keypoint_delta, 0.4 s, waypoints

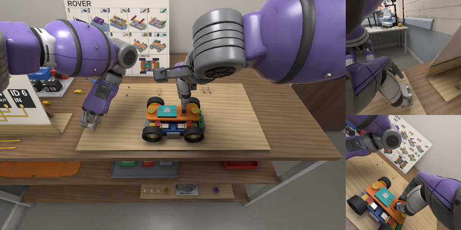R 27 301 310, 0 100 0, -19 0 98, 7, tips 15 31 125, 16 62 126, 6 44 74, -10 40 66. L -264 392 324, -50 86 5, 9 0 100, 37, tips 15 -11 124, 15 -82 125, 6 -43 75, -10 -40 66. Base. Head 0 50. Camera 1255, 0 77 64, 100 0 0

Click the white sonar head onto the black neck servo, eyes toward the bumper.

R592442481513500499486501497t500500500i500500500m500500500r500500500 L500501500501499504500499495t500501500i501500500m500500500r500500501 B500500500 E500500
